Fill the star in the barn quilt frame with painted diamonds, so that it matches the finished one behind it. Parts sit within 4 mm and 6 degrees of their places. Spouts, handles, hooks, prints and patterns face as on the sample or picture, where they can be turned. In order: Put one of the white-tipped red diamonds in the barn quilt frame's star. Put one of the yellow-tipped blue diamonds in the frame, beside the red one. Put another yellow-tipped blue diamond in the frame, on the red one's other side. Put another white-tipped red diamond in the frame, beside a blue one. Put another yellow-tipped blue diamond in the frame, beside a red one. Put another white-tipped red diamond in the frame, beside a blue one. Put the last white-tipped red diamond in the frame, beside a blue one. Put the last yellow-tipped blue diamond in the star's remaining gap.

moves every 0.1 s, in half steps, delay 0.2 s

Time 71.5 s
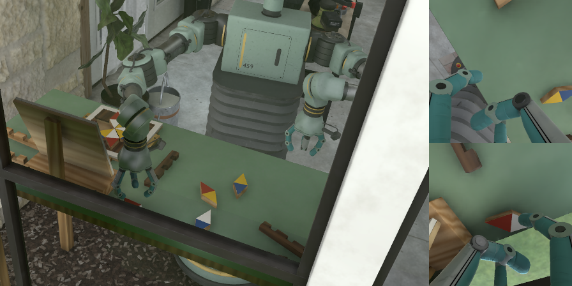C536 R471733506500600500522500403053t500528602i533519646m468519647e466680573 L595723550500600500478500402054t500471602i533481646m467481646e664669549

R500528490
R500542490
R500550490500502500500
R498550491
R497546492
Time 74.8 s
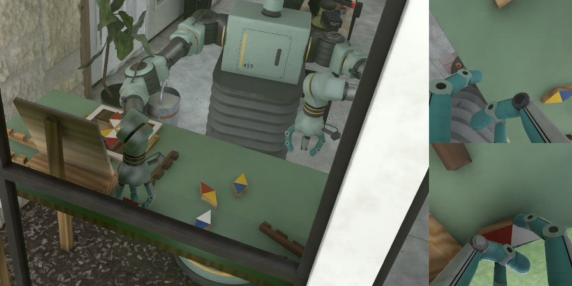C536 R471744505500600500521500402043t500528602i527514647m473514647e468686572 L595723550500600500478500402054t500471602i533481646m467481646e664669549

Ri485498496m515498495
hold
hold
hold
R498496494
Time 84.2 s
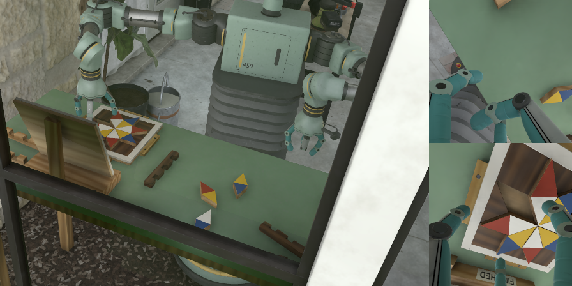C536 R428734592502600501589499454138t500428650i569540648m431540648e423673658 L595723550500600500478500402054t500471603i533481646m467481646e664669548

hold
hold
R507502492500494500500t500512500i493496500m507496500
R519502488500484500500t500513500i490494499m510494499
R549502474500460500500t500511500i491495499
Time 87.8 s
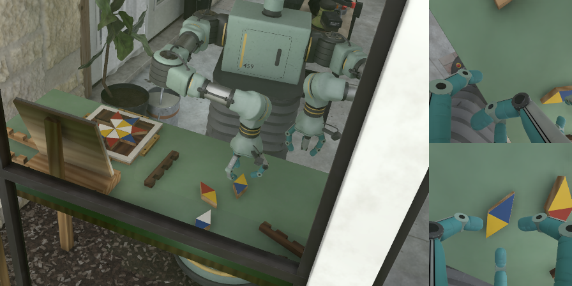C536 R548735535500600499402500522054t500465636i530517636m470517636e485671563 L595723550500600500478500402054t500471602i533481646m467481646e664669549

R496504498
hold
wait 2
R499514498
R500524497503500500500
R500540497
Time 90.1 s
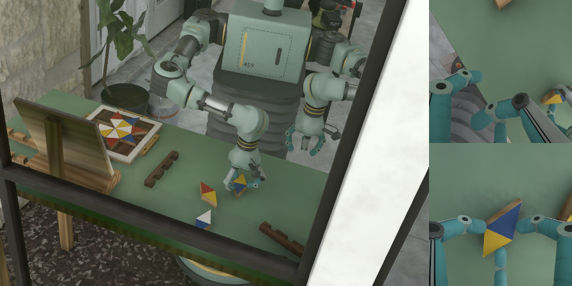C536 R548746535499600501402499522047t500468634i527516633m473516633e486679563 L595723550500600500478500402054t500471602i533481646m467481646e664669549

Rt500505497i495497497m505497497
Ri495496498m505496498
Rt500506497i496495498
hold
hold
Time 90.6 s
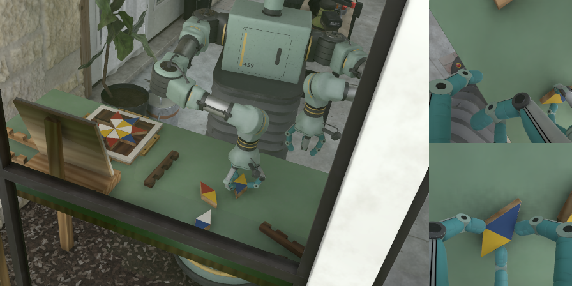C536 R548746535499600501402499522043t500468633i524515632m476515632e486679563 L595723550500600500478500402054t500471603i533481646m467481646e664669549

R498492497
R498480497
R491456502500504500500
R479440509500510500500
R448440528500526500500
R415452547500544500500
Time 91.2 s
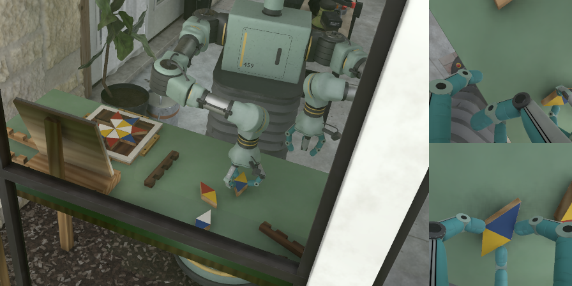C536 R548742535499600500403499523043t500468633i524515632m476515632e485675563 L595723550500600500478500402054t500471602i533481646m467481646e664669549

R380474567502562499500m503495497
R358490578502574499500
R344500587502582499500
R342502591501584502500e354520615
R342504591501584502500e358518630
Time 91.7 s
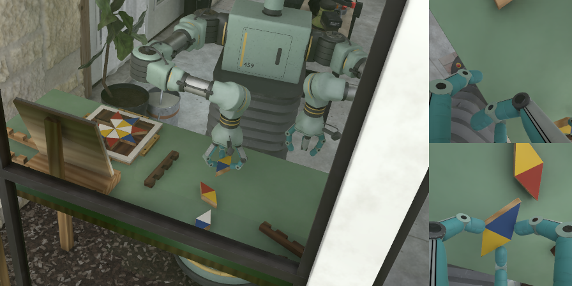C536 R528734546500600500417500556043t500468633i524515632m476515632e461673575 L595723550500600500478500402054t500471602i533481646m467481646e664669548

R342504591501584502500
R342506591501584502500
R342502591503584500500
R342502591503584500500i497494497m503495498
R344502590503582500500
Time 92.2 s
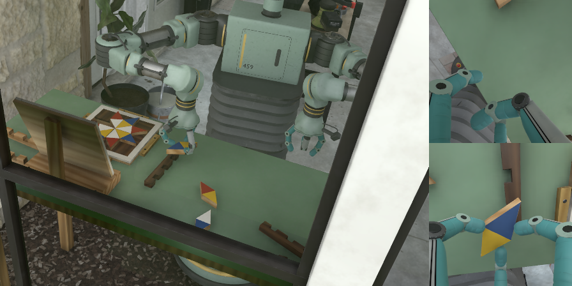C536 R496734565500600500463500593043t500468633i524515632m476515632e435676604 L595723550500600500478500402054t500471602i533481646m467481646e664669549

R344502590501582502500
R344504590502582503500
R344508590502584503500
R346512588503582500500
R356514583503576500500
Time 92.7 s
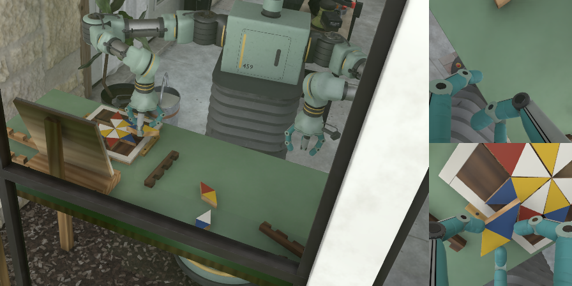C536 R463734585500600501521499598043t500468633i524515632m476514632e423675642 L595723550500600500478500402054t500471603i533481646m467481646e664670549

R375516571501566502500
R410514550501548502500
R444512532501530502500
R474506513501514502500
R491504505501506502500
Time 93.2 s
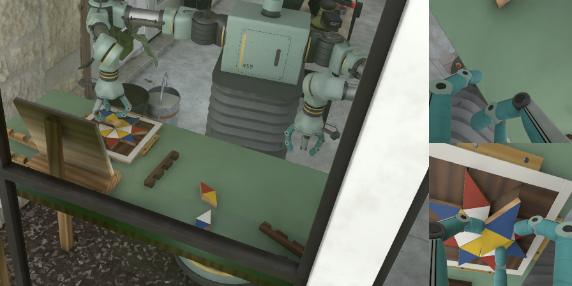C536 R438737600501600501564498577043t500468633i524515632m476514632e424672665 L594723550500600500478500402054t500471602i533481646m467481646e664670549

Rt500506497i498494498m502495499
hold
hold
hold
hold
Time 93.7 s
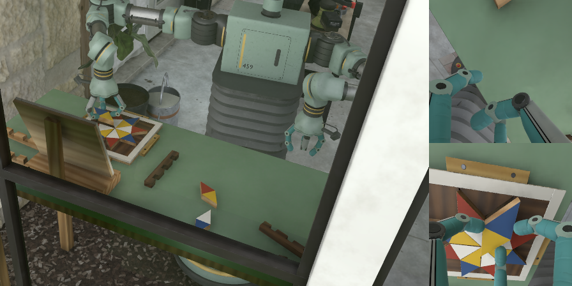C536 R435737602501600502567498574043t500468633i525514632m476514632e424672666 L595723550500600500478500402054t500471602i533481646m467481646e664670548

R503500495
hold
hold
hold
hold
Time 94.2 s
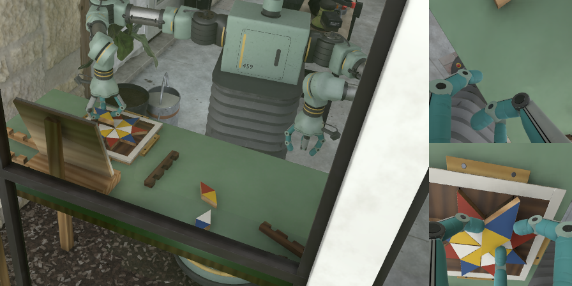C536 R436737601501600502567498574043t500467633i525514632m476514632e424672666 L595723550500600500478500402054t500471602i533481646m467481646e664670548

R497506500498502497500
R494512502496504495500
R492516503
R496518501
R502516496
R508514491
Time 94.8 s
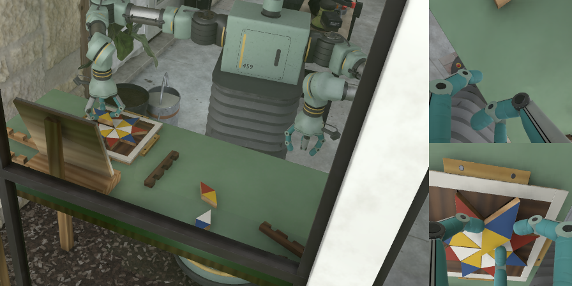C536 R435739602503600500568498573043t500467633i525514632m476514632e424672667 L595723550500600500478500402054t500471603i533481646m467481646e664670548

R513512490
R513510490
R509510493
R505510493
R502510496
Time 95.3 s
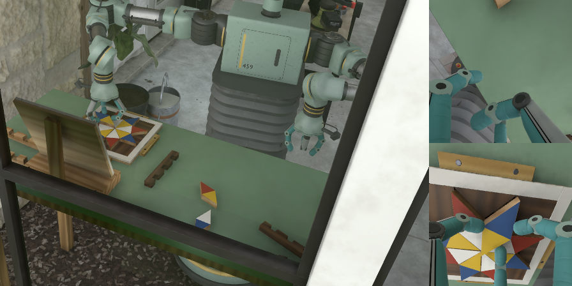C536 R437741601503600500568498573043t500467633i525514632m476514632e424672666 L595723550500600500478500402054t500471602i533481646m467481646e664670548

R500510497
hold
R499506498
hold
hold
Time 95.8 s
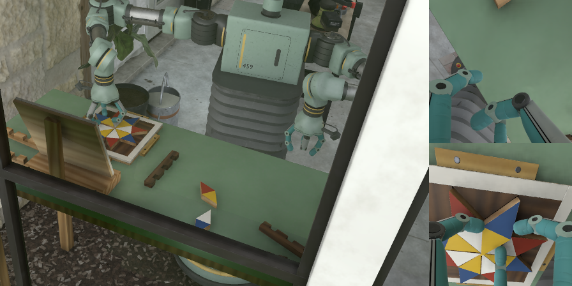C536 R437742601503600500568498573043t500467633i525514632m476514632e424672665 L595723550500600500478500402054t500471602i533481646m467481646e664670548

R502502499
hold
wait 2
Rt500503498i499498499m501498499
Rt500500501i499500500m501500500
Rt500498502i501501500m499501500
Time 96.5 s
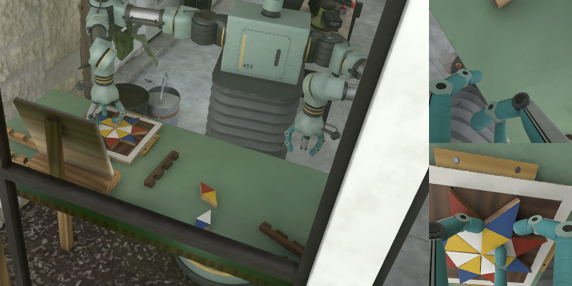C536 R437743601503600500568498573043t500467633i525514632m476514632e424672666 L595723550500600500478500402054t500471602i533481646m467481646e664670548

Rt500497504i503501500m497501500
R500502497
Ri502501500m498501500
Rt500497502
Rt500497501
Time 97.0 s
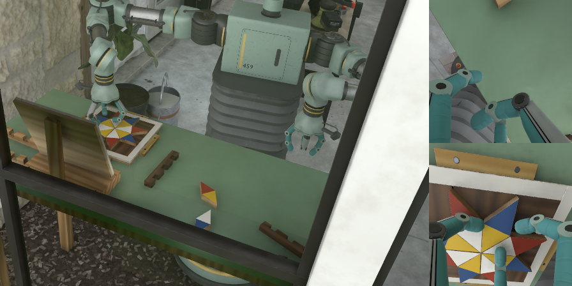C536 R437742601503600500568498573048t500467635i527515632m474515632e424672666 L595723550500600500478500402054t500471602i533481646m467481646e664670548

R500502497
R500496497t500497500
R500486497t500497499
R500478497t500499499
R500476497t500502499i501501502m498501502
Rt500503500
Ri501501502
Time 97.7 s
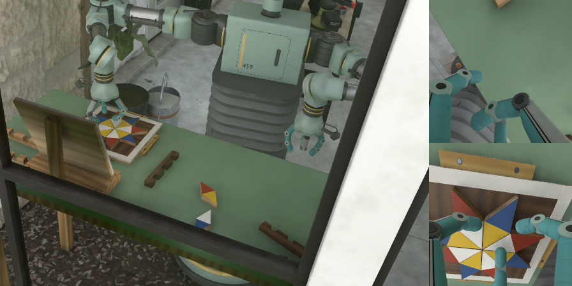C536 R437739601503600500568498573050t500464634i528516633m473516633e424672666 L594723550500600500478500402054t500471602i533481647m467481646e664670548

hold
Rm499500500
hold
R500500497t500498503i504502505m496502505 Lt500511517i492505500m509505500
R500494497t500491510i511506512m489506512 Lt500545540i499501500m501501500
R500484497t500481512i514508510m486508510 Lt500570540i508496500m493496500
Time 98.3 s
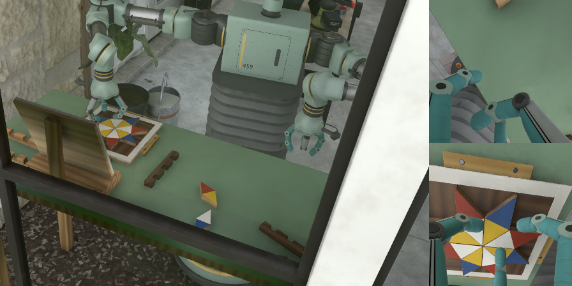C536 R437738601503600500568498573051t500467634i529517635m471516634e424672666 L595723550500600500478500402053t500471603i532481647m467481646e664670548

R497462502t500476508i521512507m479512507 Lt500566524i517490500m483490500
R490438510t500473503i523513502m477513502 Lt500550507i522487500m478487500
R473418534500500503500t500472500i523513501m475515501 Lt500536501i524486500m476486500
R453408557t500480500i519511499m481511499 Lt500528500i524486500m476486500
R435414582500500503500 Lt500522499i519489499m480489499
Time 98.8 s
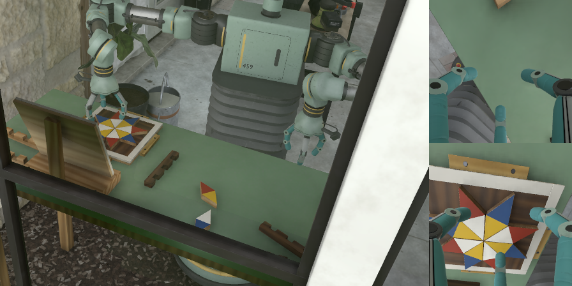C536 R436731602503600500568498573113t500436647i556532647m444532647e424670669 L595723550500600500478500402093t500554647i548473647m452472647e664670548

R423426596500500503500t500494500m496502500e539476614 Lt500514499
R423450596e542482612 Lt500506499
R430472586t500499499 Lt500502500
R450492562502500503500
R468500538t500501500
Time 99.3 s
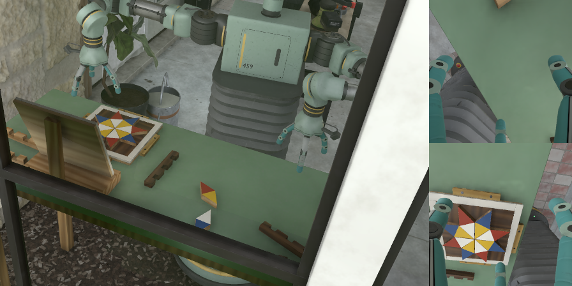C536 R422716619501600499568500573142t500417647i571541646m429541647e430666686 L595722550500600500478500402142t500582646i570459646m429459646e664669548

hold
R495500504
hold
R500500497500500500500
hold
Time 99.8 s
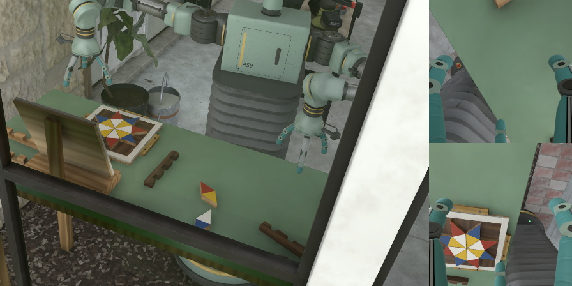C536 R417715626500600500568500573142t500418647i571541646m429541647e432665690 L595723550500600500478500402142t500582647i571459646m429459646e664669549

hold
hold
hold
L505504496
hold
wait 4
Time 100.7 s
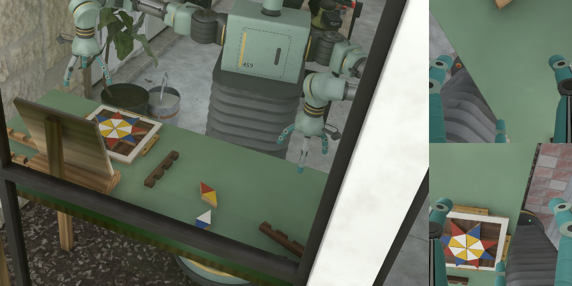C536 R417715626500600500568500573142t500418647i571541646m429541647e432665690 L595723550500600500478500402142t500582647i571459646m429459646e665669549

hold
hold
hold
hold
hold
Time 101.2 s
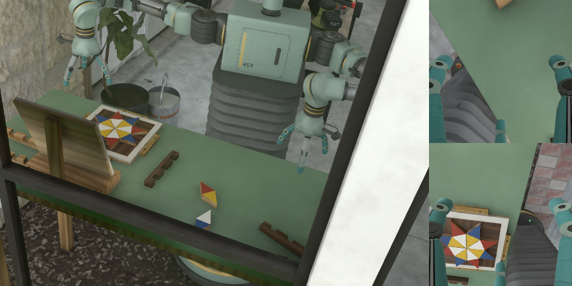C536 R416715626500600500568500573142t500418647i571541646m429541647e432665690 L595723550500600500478500402142t500582647i571459646m429459646e665669549

hold
hold
hold
hold
hold
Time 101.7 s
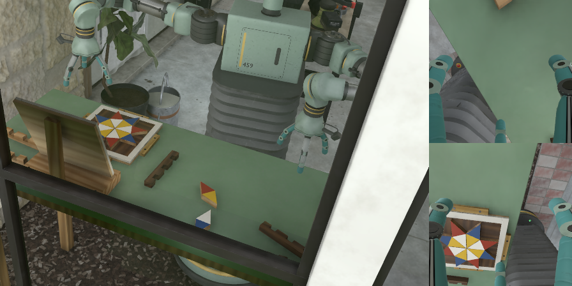C536 R417715626500600500568500573142t500418647i571541646m429541647e432665690 L595723550500600500478500402142t500582647i571459646m429459646e665669549

done
